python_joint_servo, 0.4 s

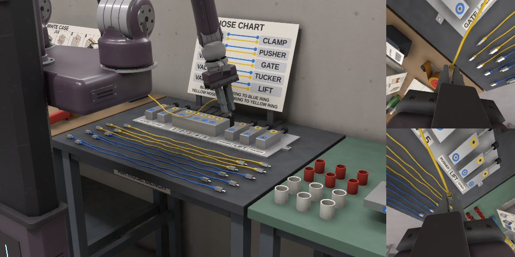R joints -9 36 38 84 -38 20 -19, 474 -174 149, 13 -19 -97, 88 -42 20, 13. L joints 11 42 29 91 -65 14 -9, 473 321 146, 15 26 -95, -86 -45 -26, 13. Torso joints 904. Base. Camera -730 -1020 621, 73 59 -34, 63 -78 -2
right.servo_j([-0.150, 0.627, 0.669, 1.469, -0.668, 0.347, -0.333])
right.gripper.move(0.013)
left.servo_j([0.194, 0.729, 0.502, 1.596, -1.136, 0.247, -0.159])
left.gripper.move(0.013)
torso.move(0.904)
base.move(0.000, 0.000, 0.000)

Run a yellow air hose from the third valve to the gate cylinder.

right.servo_j([-0.149, 0.518, 0.715, 1.549, -0.541, 0.131, -0.240])
right.gripper.move(0.000)
left.servo_j([0.285, 0.695, 0.429, 1.712, -1.000, 0.029, -0.165])
left.gripper.move(0.000)
